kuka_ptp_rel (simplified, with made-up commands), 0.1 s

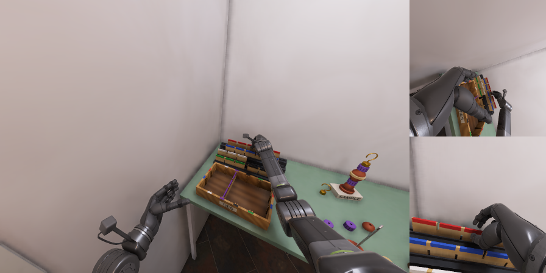R joints 42 28 3 59 -6 -41 55, 675 -560 1000, 59 -7 -80, 47 -78 42, 20, tips 15 29 124, 24 64 126, 6 64 125, -10 40 66, -21 39 60. L joints -4 0 -24 130 25 -43 86, 392 -48 1098, 24 -96 13, -94 -20 27, 96, tips 15 12 123, 21 -106 124, 4 -106 125, -13 -107 122, -28 -104 102. Torso joints 371. Base. Camera 78 -32 1488, 82 -28 -50, -32 -95 0

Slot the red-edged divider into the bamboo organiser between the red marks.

R: PTP_REL {A1 -0.25, A2 -0.09, A3 0.10, A4 -0.22, A5 -0.19, A6 0.43, A7 0.17}
R: GRIP(19.7)
